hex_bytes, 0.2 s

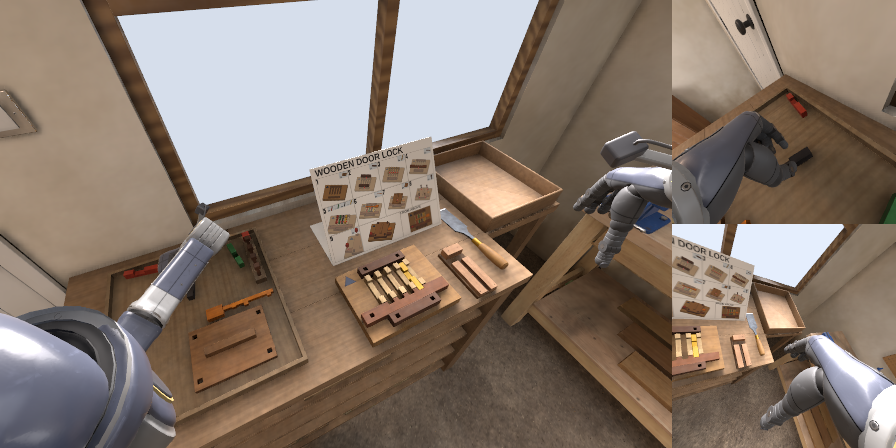R 392 321 306, 0 100 0, 34 0 94, 96, tips 15 -12 123, 21 106 124, 4 106 125, -13 107 122, -28 104 102. L -414 662 475, -10 96 26, 98 5 19, 12, tips 15 -28 125, 15 -66 125, 6 -43 74, -10 -40 66, -21 -40 60. Base. Head 20 45. Camera 730, 0 71 70, 100 0 0

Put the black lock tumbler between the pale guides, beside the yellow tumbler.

8008008008008008000008008008008008008008008008008008008008008008007EF7FB83585582D684E08800800800800800800800800800800800800800800800800800800800800
